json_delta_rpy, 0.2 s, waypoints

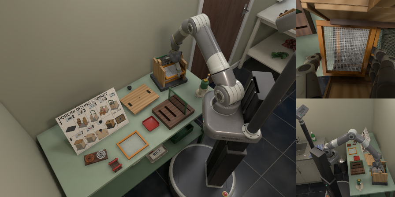R 350 -533 156, 0 0 -100, 55 -83 0, 142, tips 0 -85 177, 30 81 179, 0 80 179, -30 80 178. Base. Camera 371 781 1357, 9 -63 -77, -99 -13 -1

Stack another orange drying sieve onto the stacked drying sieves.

{"arm": {"position": {"x": 3.4, "y": -6.5, "z": -3.2}, "rotation": {"roll": -0.3, "pitch": -0.2, "yaw": 0.0}, "grip": 0.83, "thumb": {"thumb_x": 0.0, "thumb_y": 27.6, "thumb_z": 4.7}, "index": {"index_x": 0.0, "index_y": -14.8, "index_z": 3.0}, "middle": {"middle_x": 0.0, "middle_y": -15.8, "middle_z": 3.0}, "ring": {"ring_x": 0.0, "ring_y": -15.8, "ring_z": 3.0}}}
